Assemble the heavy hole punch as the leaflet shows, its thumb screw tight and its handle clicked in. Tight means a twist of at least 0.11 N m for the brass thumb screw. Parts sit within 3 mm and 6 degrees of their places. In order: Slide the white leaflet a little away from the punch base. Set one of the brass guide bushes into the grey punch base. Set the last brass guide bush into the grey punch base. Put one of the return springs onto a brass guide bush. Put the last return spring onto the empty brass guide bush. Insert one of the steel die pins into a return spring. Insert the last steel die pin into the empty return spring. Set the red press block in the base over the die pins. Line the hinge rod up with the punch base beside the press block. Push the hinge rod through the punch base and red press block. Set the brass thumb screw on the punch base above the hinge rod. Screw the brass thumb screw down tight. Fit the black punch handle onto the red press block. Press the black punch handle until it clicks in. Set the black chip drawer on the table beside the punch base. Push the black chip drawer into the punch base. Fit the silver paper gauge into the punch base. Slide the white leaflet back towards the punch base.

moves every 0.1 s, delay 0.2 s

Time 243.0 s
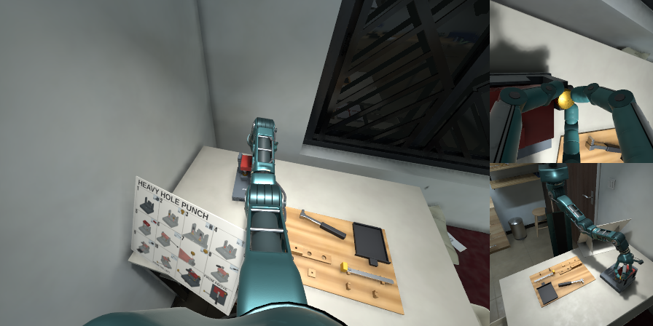C546 R529649407552583521571472435015t500481653i506503647m482510652e509602317 E534546

Rt500517492i494496496m519489490
R500500499t500518490m520488488
Rt500518491m521488488
hold
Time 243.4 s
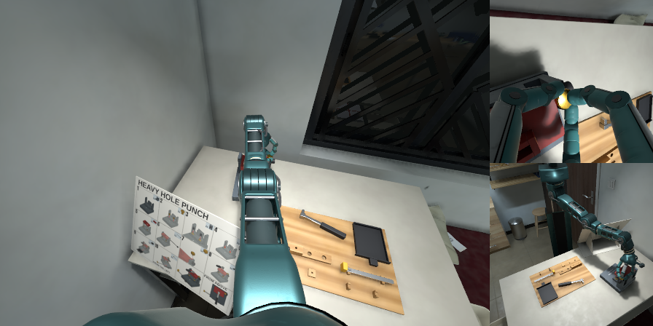C546 R529649406555583512558472424012t500481653i503502645m482510652e507596320 E534546

Rt500513494i497498498m516490492
Rt500505498i499499499m505497497
R501499499500499500500t500499500i501500500m499500500
R501499500500498500500t500499500i502501500m499501500
R502498500500495500500t500499500i503502501m498501500
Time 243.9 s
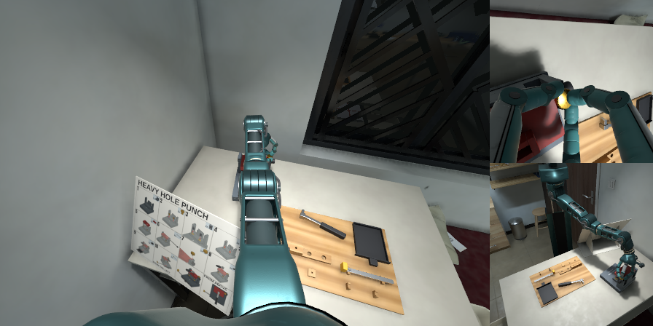C546 R529649406555583512559472424013t500480653i502501645m481511652e507596320 E534546

R501498500500483500500t500499499i503502501m498501500
R501499500500470500500t500497499i504502501m497502500
R501500500500462500500
R501500500500459501500i504502501m499501500
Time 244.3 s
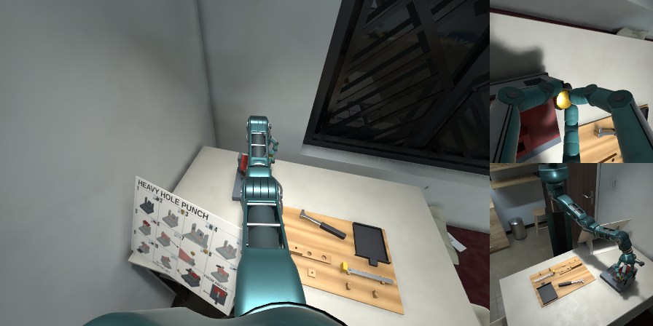C546 R529648407550583525575472440019t500477652i506503646m479512652e510604317 E534546

R500500500500457501500i509505504m501500500
R500500501500456500500i511506505
R500500501500458500500i510506505
R501500500499461500500i507504503
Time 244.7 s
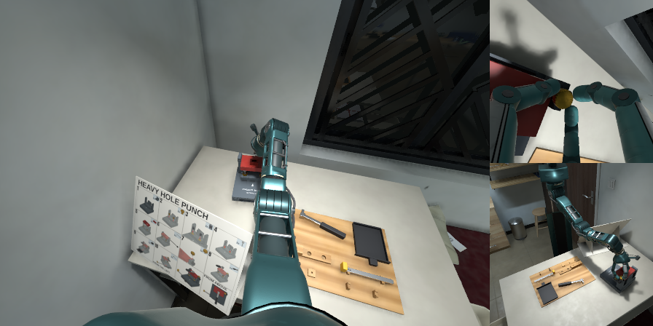C546 R528648408527583549596472495027t500475652i514508649m478513652e519607314 E534546

R500500500499469501500
R500499499500483501500
hold
Ri501501500
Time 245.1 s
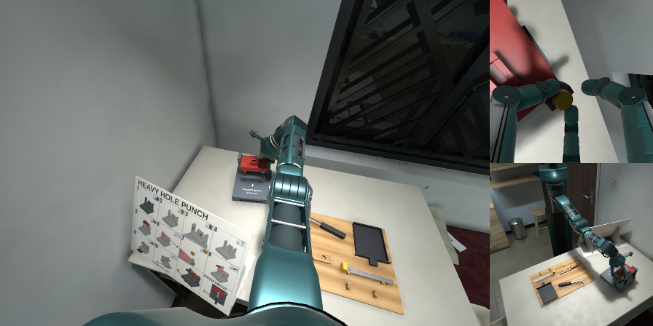C546 R527648408503583556589472536032t500475652i520512652m479512652e525596318 E534546

hold
Rt500504500i497498500m504498500
R500501500500501500500t500509500i495497500
R500501499500502500500t500504500i497498500m504498500
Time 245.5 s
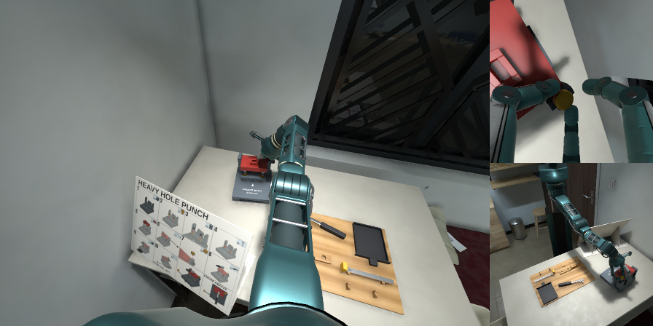C546 R528648408503583556589472536031t500476652i521512652m479512652e526596318 E534546

R499501499500502500500t500499500i496498500m499500500
R500501500500507500500i497498501
R500502500499519500500t500499500
R499501500499530500500t500505498i496498497m507496497
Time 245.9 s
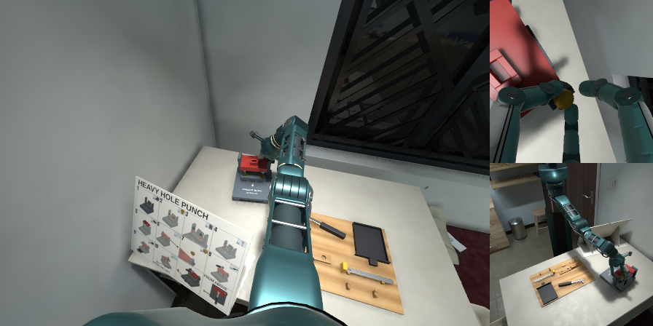C546 R528648408506583556591472531026t500478652i516509652m480512653e525599317 E534546

R498500500500534500500t500510496i491495494m513492494
R499499500501535499500t500509497i493496495m512493495
R499499500501535499500t500508497
R499499501501535500500t500510496i496498498m513493494
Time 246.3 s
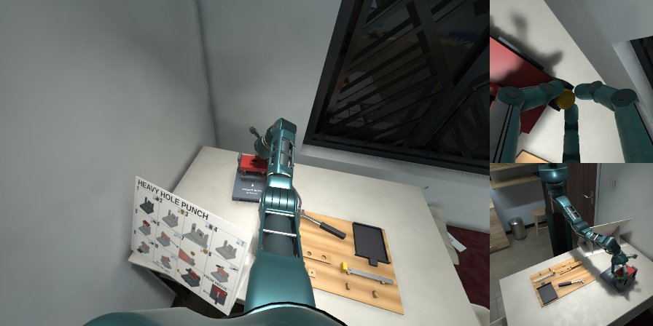C546 R528649407530583546595472487017t500480652i509505648m482510652e518608314 E534546

R500499501500535500500t500511495i496498498m514492493
R500499500500535500500t500511495i496497498m515491492
R500499500501535500500
R500499500501529500500t500512495i496498498m516491492
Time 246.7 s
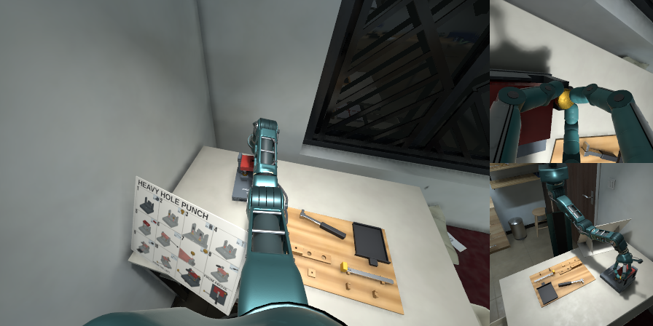C546 R529649407549583525577472442015t500480652i506503647m482510652e510604317 E534546

R499500500500516500500t500515493i496498497m517490490
R499500500500505500500t500516492i493496495m519489489
Rt500515494i495497497m517490491
Rt500513494i499499499m515491492
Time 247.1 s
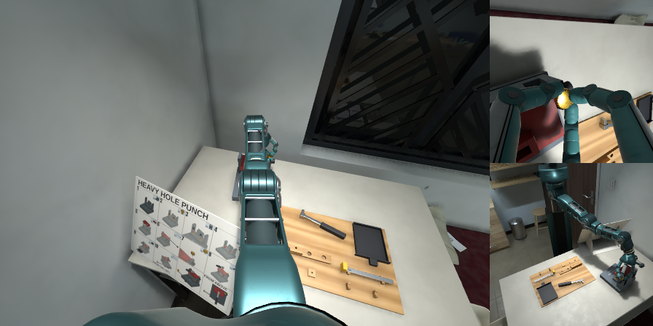C546 R529649406555583511558472424013t500480652i504502646m483510652e507595320 E534546

Rt500508497i500500501m509494496
R500499500500499500500t500501499i501500500m502499499
R501499500t500499500m499500500
R501498500500498500500t500499500i502501500m499501500
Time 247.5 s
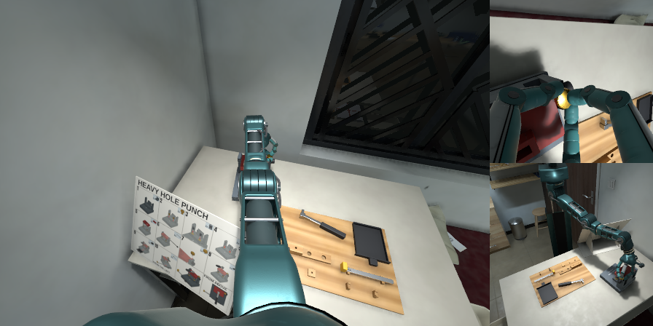C546 R529649406555583512559472424013t500480652i503502645m482510652e507596320 E534546

R501498500500492500500t500498499i503502500m499501499
R501499500500479500500t500498499m498501499
R501500500500467500500i503502501
R502500500500460500500
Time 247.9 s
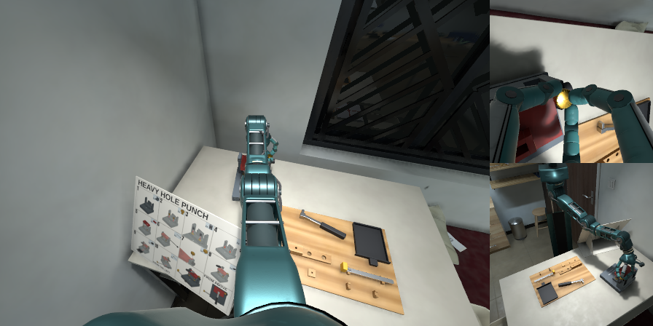C546 R529648407552583520569472433019t500477652i506503645m480512652e509602318 E534546

R501500500500458500500i504502502
R500501500499457501500t500500501i508504504m500500501
R500501500499457501500t500499501i510506505
R500500500500459500500i510506505
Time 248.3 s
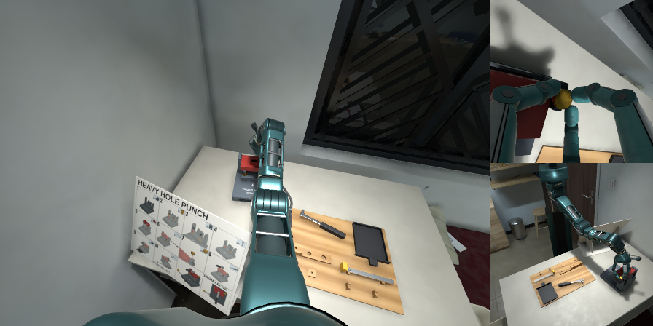C546 R528648408532583546595472484023t500476652i510506647m479512652e517608314 E534546

R500500500500462500500i507504503
R500500499499472501500i505503502
hold
R500500499500497500500
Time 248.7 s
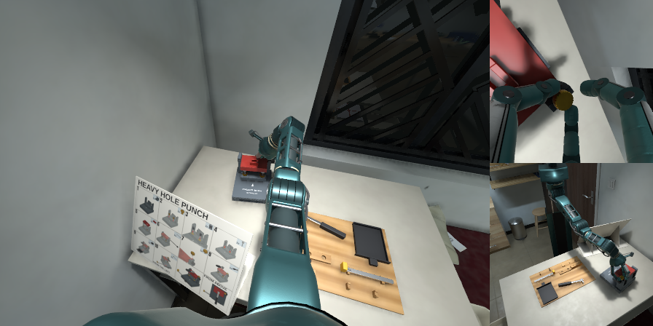C546 R528648408504583556590472534031t500476653i520511652m479512652e525597318 E534546

hold
R500500500
hold
Rt500501500i499500500
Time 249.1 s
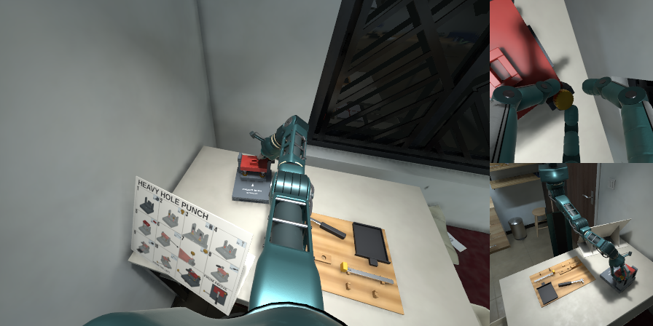C546 R528648408503583556589472537032t500475653i521512652m479512652e526596318 E534546

R500500500500501500500t500505500i496498500m504497500
R500500499
R500501499500502500500t500505500i496497500m505497500
R500501499500503500500t500501500i496497500m500500499
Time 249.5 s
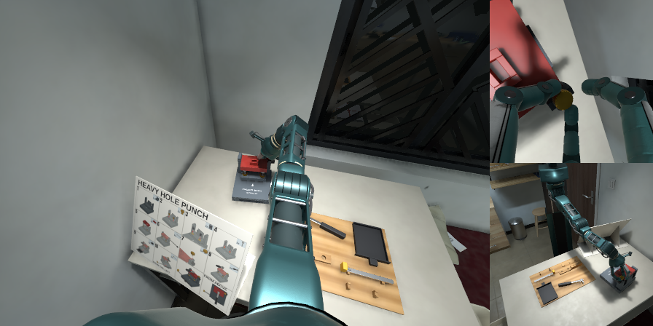C546 R528648408503583556589472536027t500479653i519511653m480511653e525596318 E534546

R499501500500511500500t500502500i499500500m502499499
R499501500499523500500t500508497i492495496m511494495
R499501500500532500500t500514493i485492491m519489491
R499500500500534500500t500518491i482490488m522487487
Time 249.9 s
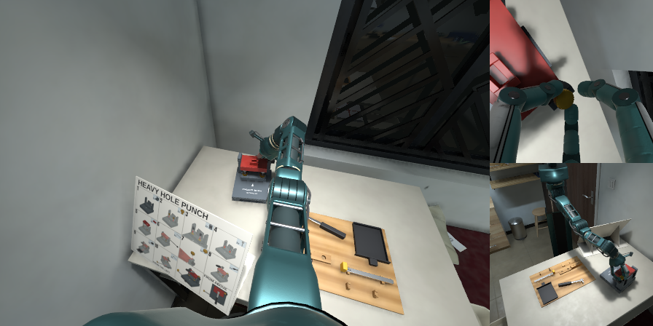C546 R528649407513583554594472520023t500480653i515508652m481511653e523603316 E534546

R499500500500535500500i487492491m522487487
R499500500500535500500i494497496
R499500500501535500500i499499500
R499500500501535500500
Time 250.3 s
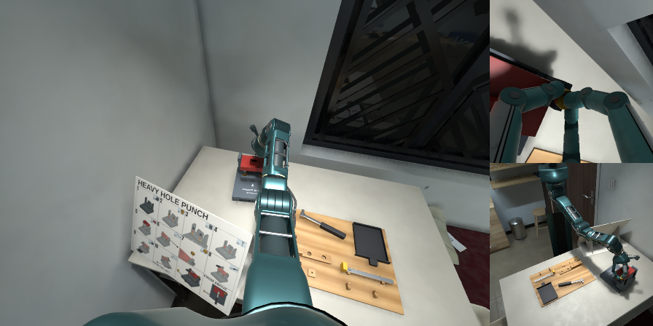C546 R528649407538583540592472472011t500481652i498499641m482510652e515608314 E534546

R499500500500535500500
R500500500500535500500
R499500500500526499500
hold
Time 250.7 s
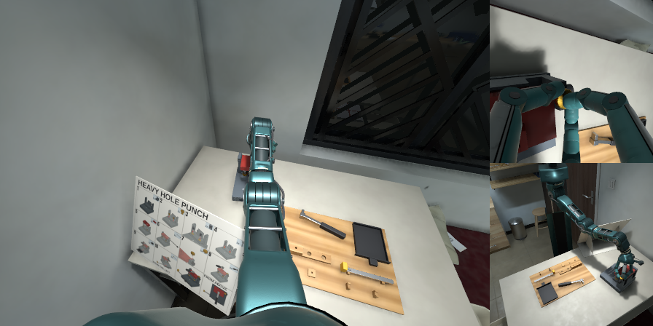C546 R529649407553583517566473430011t500481652i498499641m483510652e508600318 E534546

R500500499500502500500
R500500499
R500500499500500500500t500516492m520488489
Rt500508496m510494495
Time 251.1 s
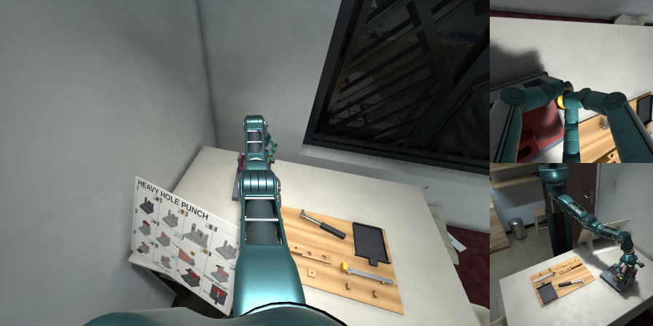C546 R529649406554583512559473424011t500481652i498499641m483510652e507596320 E534546

R500500500500499500500t500499500m500500501
R501499500i501501500m499501500
R501498500500498500500t500499500i502501500m498501500
R501499501500488500500t500499499i503502500m498501499
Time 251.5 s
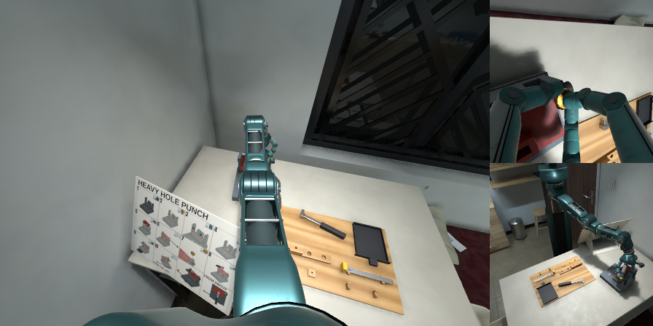C546 R529648407554583512559473424013t500479653i498499642m482511653e507597320 E534546

R501499501500474500500t500498500i503502501m497501500
R501499499500465500500t500496500i513507506m497502500
R501499499500460500500t500498500i516509508
R501500500500457500500t500499500i516509508m499501500
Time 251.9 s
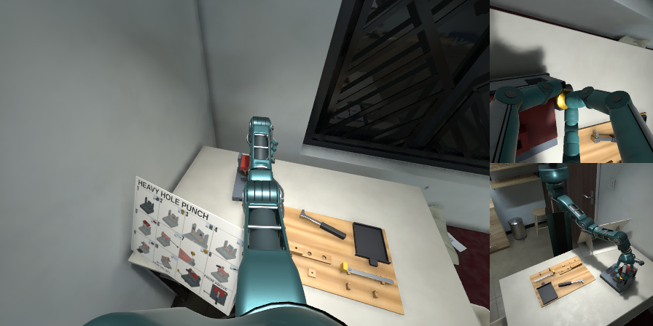C546 R529648407548583529580472447018t500476653i503502643m478512653e511606316 E534546

R501500501500456500500i511506506m501499500
R501500501500457500500i507504503
R501500501499460501500i504502502
R500500500499464501500
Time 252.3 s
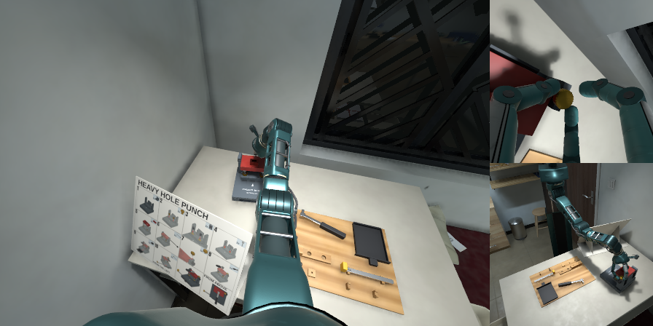C546 R528648408523583552596472504031t500475653i519511652m478513653e520606314 E534546

R500499499500477501500
R499499499500491500500
hold
hold
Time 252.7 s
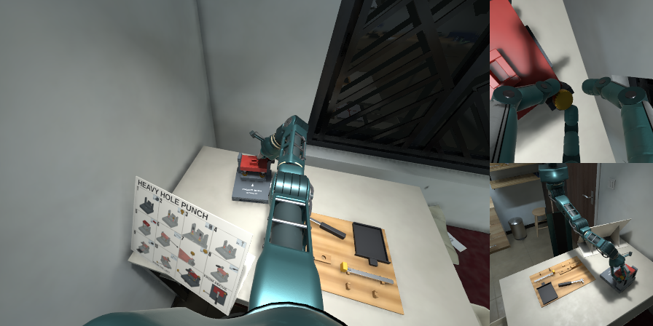C546 R527648408503583556589472536032t500475653i521512652m479512653e525596318 E534546

R501501500500501500500t500503500i498499500m502499500
R501501499500502500500t500506500i496498500m501500500
R500501499500502500500i496497500
R499501499500504500500t500506500i496497500
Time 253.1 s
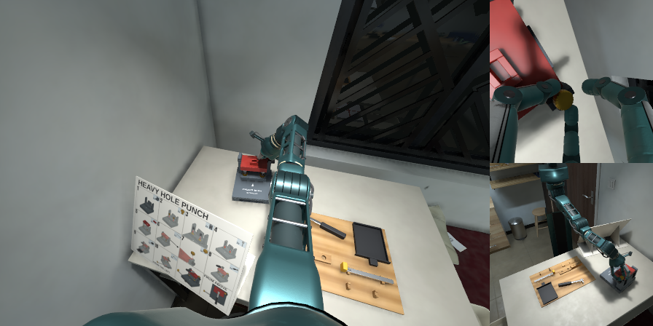C546 R528648408504583556589472535029t500478653i519511653m479512653e525596318 E534546

R500500500500516500500t500500499i496497500
R500501500500528500500t500506497i494496497m508495497
R500501500500534500500t500512495i488493493m515491493
R500500501500535500500t500517492i483490489m521488489
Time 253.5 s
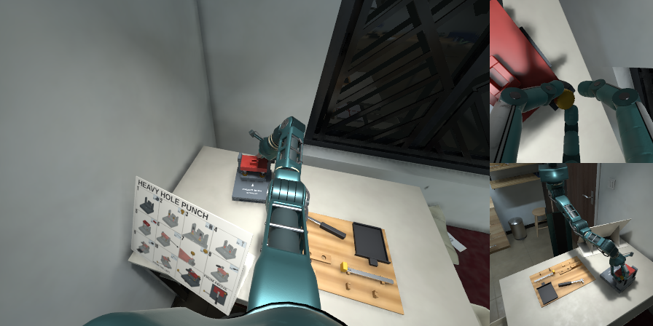C546 R528649407516583553595472515023t500480652i514508652m480512653e522604315 E534546

R500500501500535500500t500511495i493496496m513493494
R501500501501535500500t500507497i503502502m509495496
R501500500501535500500t500508496i507504504m510494495
R501500500500535499500t500511495i504502502m512492493
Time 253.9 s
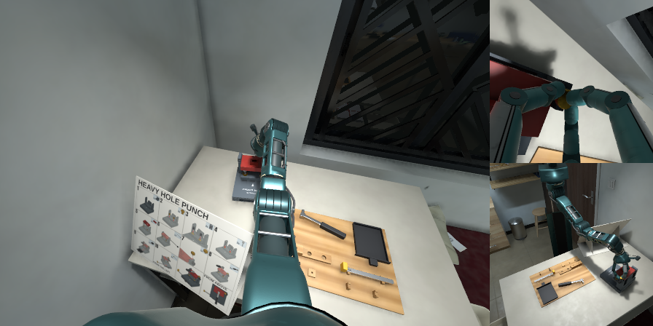C546 R528649407540583539590473467012t500482652i503501645m481511652e515608314 E534546

R501500500500535499500t500509496m510494495
R501500500500532500500t500511495i497498498m511493494
R500500499501520500500t500513494i496497497m513492493
Rt500514494i495497498m514491493
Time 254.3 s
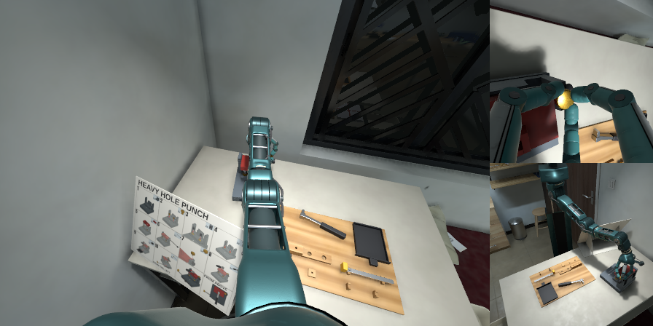C546 R529649407554583515563472428015t500481652i506504647m482511652e508598319 E534546

R500500499500501500500t500516493i495497497m516490491
Rm516490491
Rt500517492i496498498m518489490
Rt500513493i497498498m515491492
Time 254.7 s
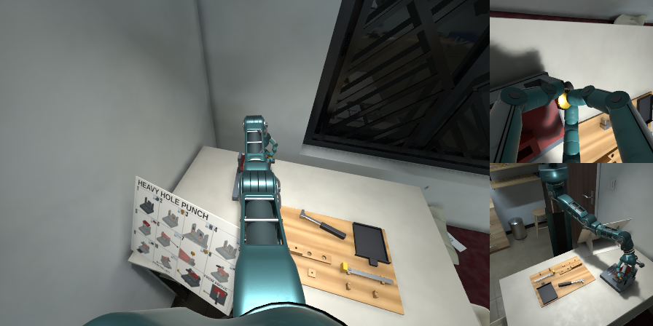C546 R529649406555583512558472423011t500481652i502501644m482511652e507596320 E534546

R501499499500499500500t500504498i499500500m505497498
Rt500499500i501501500m499500500
R502499499500498500500t500499500i502501501m499501500
R502498500500495500500t500499500i503502501m498501500
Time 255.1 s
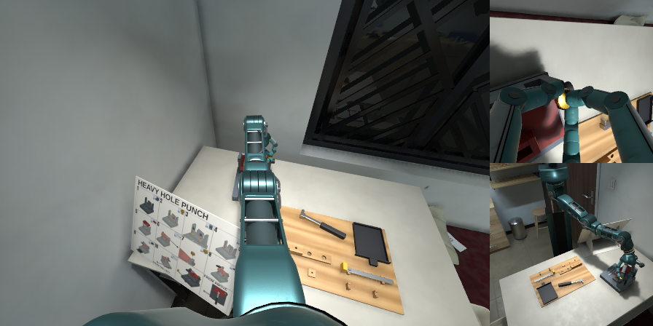C546 R529649406555583512559472424012t500480653i501501644m481511652e507597320 E534546

R501499500499483500500t500499500i504502501m498501500
R501499500499470500500t500497500i504502501m497502500
R501500500500462501500
R500500500500458501500t500498499m500500499
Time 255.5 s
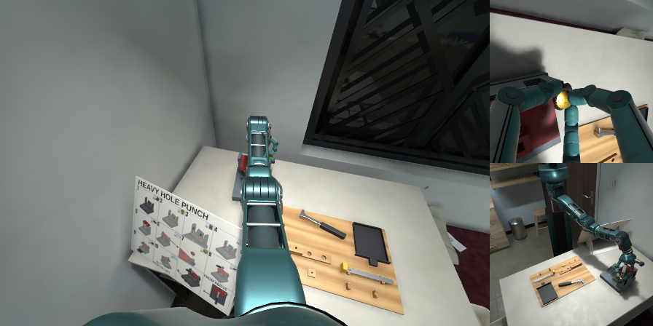C546 R529648407551583524575472440019t500478653i505503645m479512652e510604317 E534546

R500500500500457500500i508505503m501499500
R500500501500456500500i511507505
R500500500500458501500i512507506
R500500500499461501500i509505504
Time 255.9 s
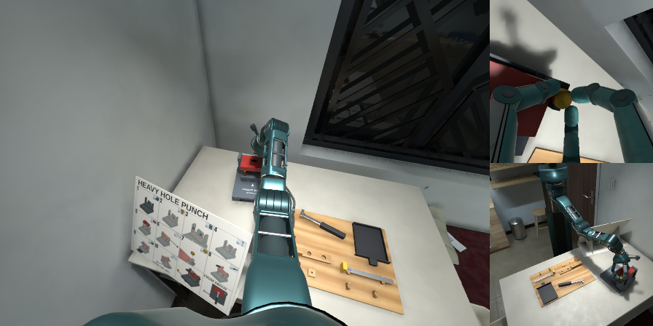C546 R528648408527583549596471495025t500476652i512507648m478512652e519607314 E534546

R500500500499469500500
R500499500500483500500t500500501i503502501
R499499499
hold
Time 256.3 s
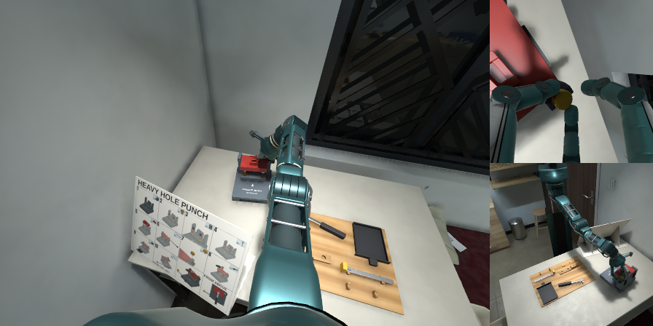C546 R528648408503583556589472536032t500476652i520512652m479512652e525595318 E534546

hold
R500501500500501500500t500505499i497498500m503498500
R500501499500502500500t500506499i496498500m508496500
R500502499500502500500t500505500m504498500
